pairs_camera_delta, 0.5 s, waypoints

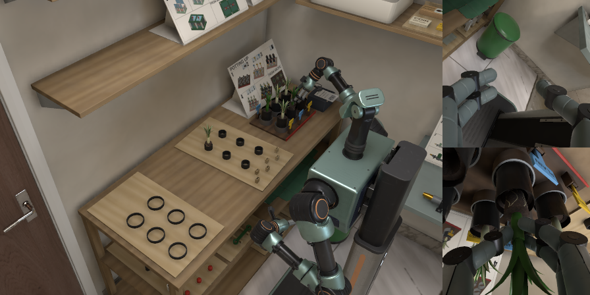R 380 -252 2167, -54 66 52, 4 64 -77, 6, tips 0 -12 145, 12 10 146, -12 12 147. L 287 311 1741, 58 -1 81, 77 -31 -56, 44, tips 0 31 145, 12 -30 147, -12 -30 147. Base. Camera 1409, 0 -74 -67

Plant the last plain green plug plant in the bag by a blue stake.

R: position x=+0 y=+23 z=+20 rotation rx=+0.1 ry=+0.1 rz=+0.0 grip=-6 thumb thumb_x=+0 thumb_y=+0 thumb_z=+0 index index_x=+0 index_y=-1 index_z=+0 middle middle_x=+0 middle_y=+0 middle_z=+0 | L: position x=+0 y=+0 z=+0 grip=+1 thumb thumb_x=+0 thumb_y=+0 thumb_z=+0 index index_x=+0 index_y=-1 index_z=+0 middle middle_x=+0 middle_y=-1 middle_z=+0 | base forward=+0 left=+0 turn_left=+0.0
